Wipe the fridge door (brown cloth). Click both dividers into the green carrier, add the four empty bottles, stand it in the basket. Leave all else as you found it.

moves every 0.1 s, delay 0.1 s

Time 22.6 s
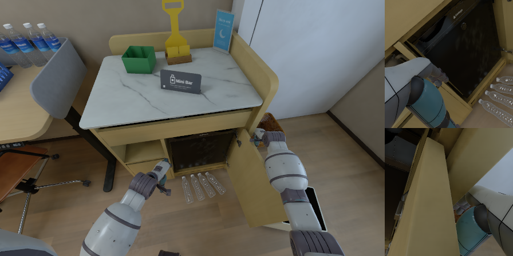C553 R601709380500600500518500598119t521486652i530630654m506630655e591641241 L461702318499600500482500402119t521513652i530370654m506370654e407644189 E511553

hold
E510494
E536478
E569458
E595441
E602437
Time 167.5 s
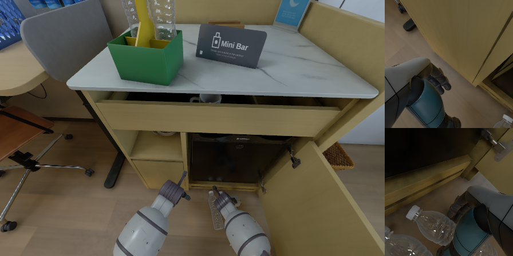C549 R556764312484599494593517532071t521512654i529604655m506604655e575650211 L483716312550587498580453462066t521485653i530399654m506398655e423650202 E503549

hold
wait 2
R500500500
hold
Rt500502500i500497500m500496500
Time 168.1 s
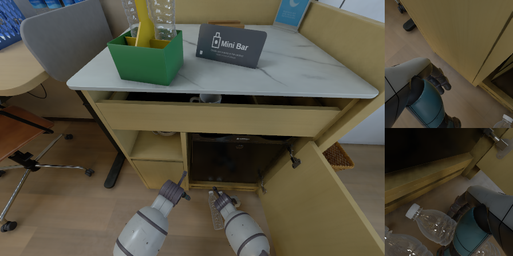C549 R556766312484599495593517532071t521512654i529604655m506604655e574650211 L483716312550587498580453462066t521485653i530399654m506398655e423650202 E503549

Rt500504500i500496500m500495500
Ri500496500m500495500
Rt500504500i500495500m500495500
Ri500495500m500495500
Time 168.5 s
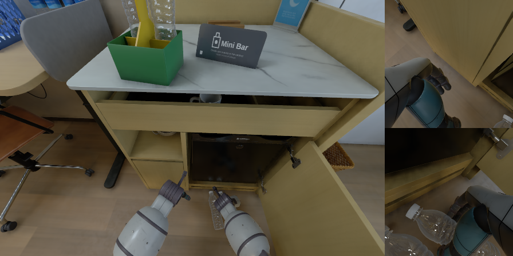C549 R556766312484599495593517532064t521515654i529601655m506599655e574650211 L483716312550587498580453462066t521485653i530399654m506398655e423650202 E503549

Rt500503500i500495500m500495500
Rt500503500i500495500m500495500
Rt500504500i500494500m500495500
Rt500504500i500494500m500495500
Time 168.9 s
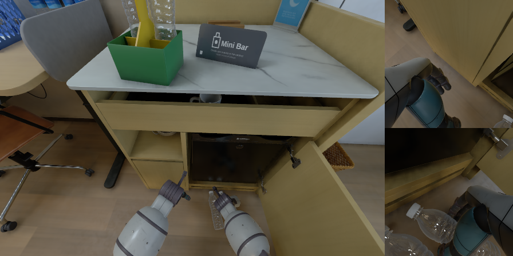C549 R556766312484599495593517532055t521518654i529594655m506593655e574650211 L483716312550587498580453462066t521485653i530399654m506398655e423650202 E503549

Rt500500499i500494500m500495500
Rt500501500i500499500m500499500
Rt501509499i500496499m500499499
Rt501517498i500493498m500498499
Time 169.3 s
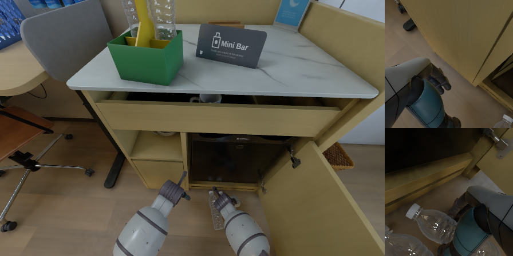C549 R556766312484599495593517532052t521518653i529591655m506590655e574650211 L483716312550587498580453462066t521485653i530399654m506398655e423650202 E503549

Rt501520497i500489498m500495499
Rm500495499
Rt501518497i500487498m500493498
Rm500493498
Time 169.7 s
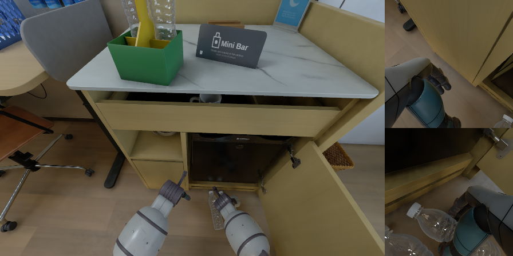C549 R556766312484599495593517532047t521522653i529591655m506590654e574650211 L483716312550587498580453462066t521485653i530399654m506398655e423650202 E503549

hold
Rt502518497
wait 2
R500490500 L483492491492500500500
R500481500 L467485483483501500500
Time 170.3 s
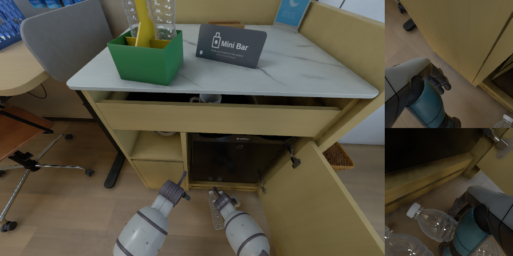C549 R556766312484599494593517532047t521522653i529590655m506589654e574650211 L483716312550587497580453462066t521485653i530399654m506398655e423650202 E503549

R500475501 L467480477477501502500e485498516
R500475500 L483482476475500505500e498501524
R501475499 L512487479477499510500e518504533
R502477495499501502500 L537493484481499512500e523504545
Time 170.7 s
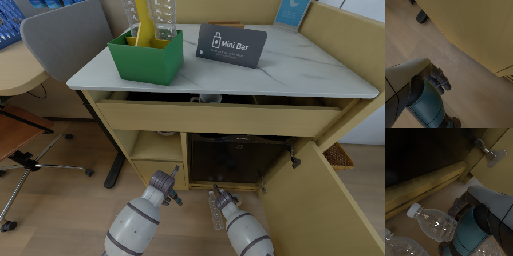C549 R556756312484599495593517532047t521522653i530590655m506589654e577649207 L473709302547584472582447478066t521485653i530399654m506398655e418649206 E503549

R505482486499504504500e513497483 L549500493489500513500e517501551
R508488477499506505500 L548506500496501512500e505496557
R510492469499507506500 L541516508505500510500e497493554
R511492466499508508500 L533527516514499508500e501495536
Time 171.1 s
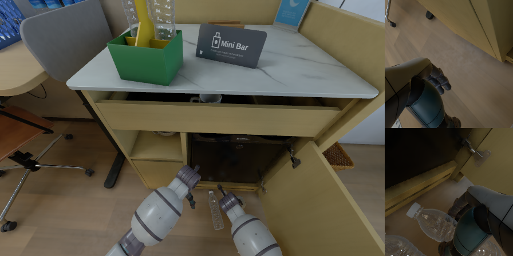C549 R558749305479598495594522526047t521522653i530590655m506589654e581648200 L491710299532587463590459484066t521485653i530399654m506398655e425650224 E503549

R513493463499508508500 L530535519517495507500e517500515
R512492463499508509500 L534536517516490505500e535504503
R512493463498509508500 L539534513513486505500e547505501
R512493463498509508500 L543532509510484505500e554503502
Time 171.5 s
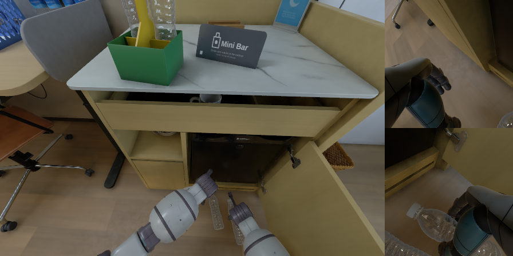C549 R562746291467594497593533515047t521522653i530590655m506589654e587645186 L504724307526595484595472485066t521485653i530399654m506398655e431649234 E503549

R511493463499509508500 L547528507508484505500e560499506
R512493462499508509500 L550526505506484505500e558494517
R512493462499508509500 L552524503504484504500e553488531
R512494463498508508500 L550524504503484505500e551482541
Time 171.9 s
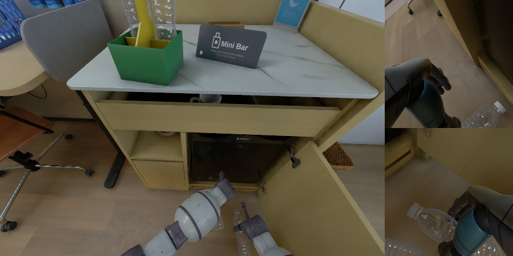C549 R567743275456590500590544503047t521522653i530590655m506589654e591640171 L522735310521598498598479504066t521485653i530399654m506398655e454649238 E503549

R509495472499507506500 L537517503502488503500e540483533
L518508502e520491516
R501499497 L503501500500499500500e503498504
hold
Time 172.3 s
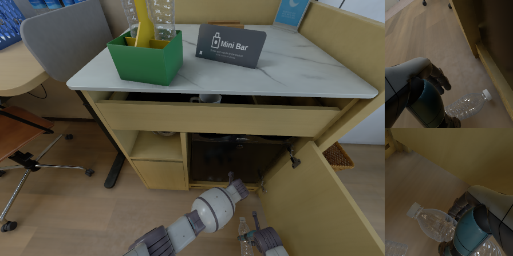C549 R569741267450587503587550496047t521522653i530590655m506589654e593635161 L534741312517599503597483517066t521485653i530399654m506398655e470643250 E503549

hold
hold
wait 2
R500500499
hold
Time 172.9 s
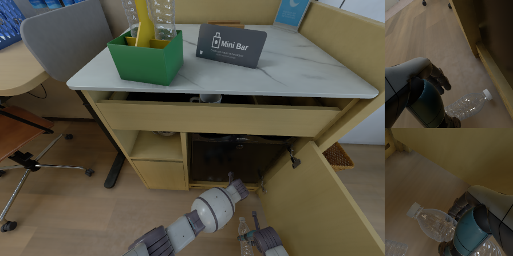C549 R569741266450587503587550496047t521522653i530590655m506589654e593635161 L534741311517599503597483517066t521485653i530399654m506398655e469643250 E503549

hold
hold
L500513499t500502500i500498500m500498499e500497508
L499525498t500503500i500497500e502493517
L498533498500501500500m500498500e504491521
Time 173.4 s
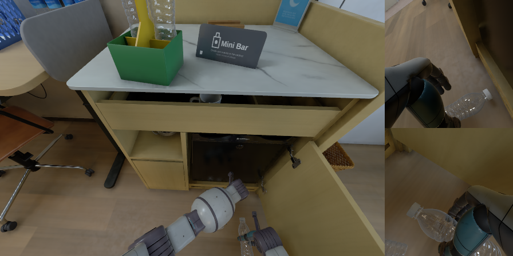C549 R569741266450587503587550496047t521522653i530590655m506589654e594635161 L535743311517598503597483517066t521485653i530399654m506398655e469643251 E503549

L498531498e508490519
L498530498500501500500e512490515
L498528498500501500500e516490512
L499523499e516491510
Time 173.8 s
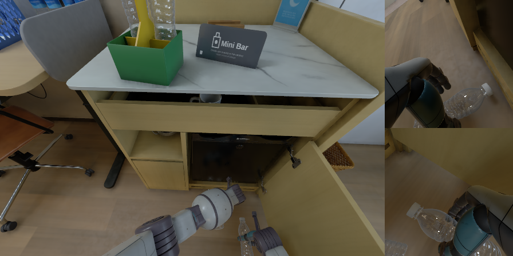C549 R569741266450587503587550496047t521522653i530590655m506589654e594635161 L534756310517599503597483515071t521488653i530396654m506396655e473639259 E503549

L500517500e515491508
L500514501e516492505
L500513500e517493501
L500508500e511496500
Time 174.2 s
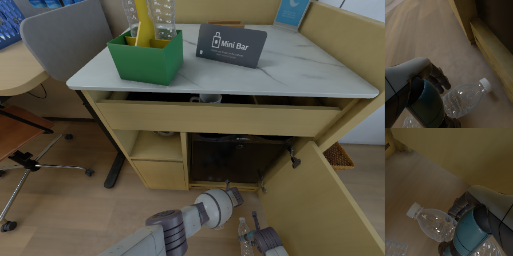C549 R569741266450587503587550496047t521522653i530590655m506589654e594635160 L534764310517599503597483515071t521488653i530396654m506396655e480635262 E503549

Le504498499
hold
hold
hold
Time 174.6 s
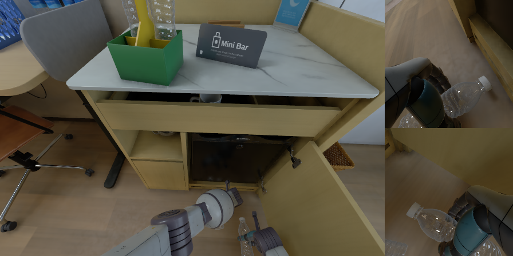C549 R569741266450587503587550496047t521522653i530590655m506589654e594635160 L534766310517599503597483515071t521488653i530396654m506396655e483634262 E503549

Lt500496500i500504500m500504500
Lt500494500i500505500m500505500
Li500505500m500505500
Lt500495500i500505500m500505500
Lt500496500i500505500m500505500
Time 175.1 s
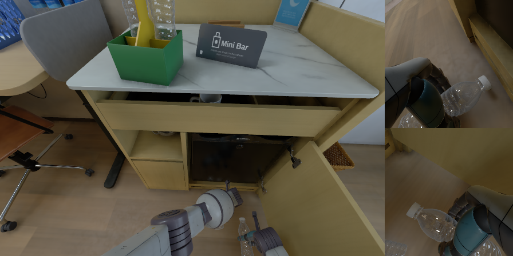C549 R569741266450587503587550496047t521522653i530590655m506589654e594635160 L534766310517599503597483515061t521483653i530401654m506401655e483634262 E503549

Li500505500m500506500
Rt500518497i500487497 Lt500496500i500505500m500506500
Lt500496500i500505500m500505500
Lt500501500i500499500m500506500
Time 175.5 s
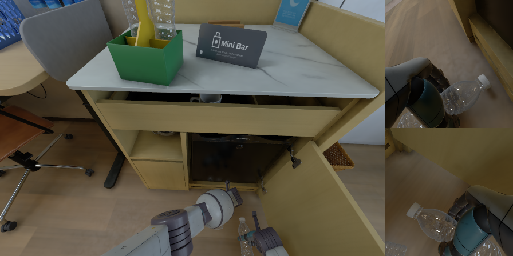C549 R569741266450587503587550496047t521522653i530589654m506589654e594635160 L534766310517599503597483515052t521480653i530406654m506408655e483634262 E503549

Lt500497500i500501500m500501500
Lt501489499i500505499m500502499
Lt501481497i500511498m500504498
Lt501482497
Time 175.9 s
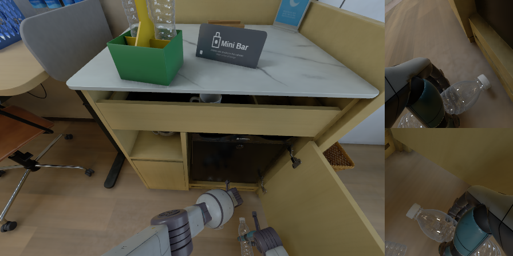C549 R569741266450587503587550496047t520522653i530589654m506589654e594635160 L534766310517599503597483515050t522478653i530407654m506409655e483634262 E503549

Lt501482497i500512498m500508498
Li500512498
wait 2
Rt502518497i500488498 L500486501
L500472501e462506511
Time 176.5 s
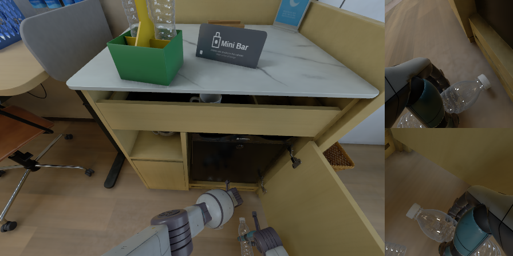C549 R569741266450587503587550496047t520522653i530589654m506589654e594635160 L534766310517599503597483515047t522477653i530409654m506410654e483634262 E503549

L497463500500501500500e452506514
L493463500500504499500e453504513
L479464501499512499500e442507506
L468465503499518500500
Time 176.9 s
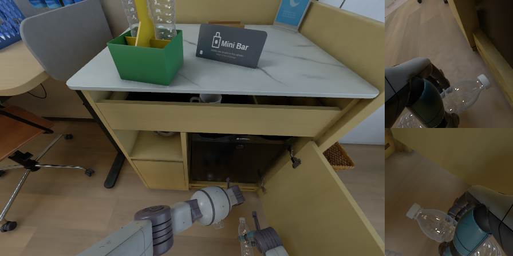C549 R569741266450587503587550496047t521522653i530589655m506589654e594635160 L533753310517598503598483513047t522477653i530409654m506410654e467637266 E503549

L473477502499514500500
hold
hold
hold
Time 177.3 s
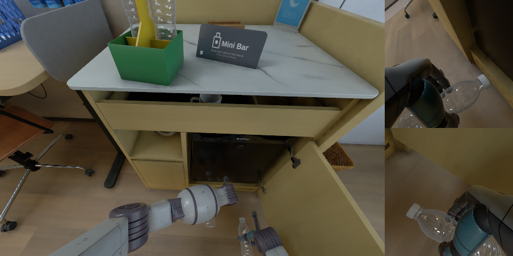C549 R569741266450587503587550496047t521522653i530589655m506589654e594635161 L524744311518598500598482496047t522477653i530409654m506410654e449638267 E503549

hold
R500499501 L500498500
R500496501e490499498 L500495500e502500490
R500491501t503518497e482496496 L500490501e504498481
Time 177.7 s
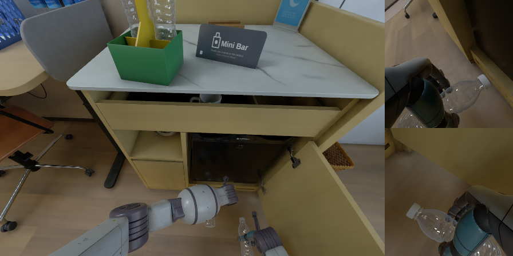C549 R569741266450587503587550496047t521522653i530589655m506589654e594635161 L524743310518598499598482496047t522477653i530409654m506410654e449638267 E503549

R500485500e479492495 L500485501e507493477
R500482501e480487496 L500482501501501500500e507487478
R500478501e481484496 L500478501e508483479
R500474501e481482496 L500474500e507481479
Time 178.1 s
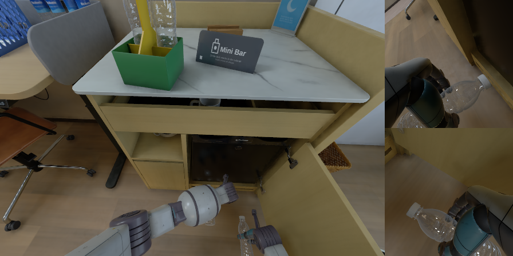C549 R569742269450587503586550496047t522522653i530589655m506589654e586638161 L524744313518598499598482496047t522477653i530409654m506410654e451641262 E503549

R500472500e482481495 L500472500e507481481
R500474501e485481496 L500474500e507480483
R500477500e487481498 L500477501e508479487
R500479500e489481498 L500479500e507479489
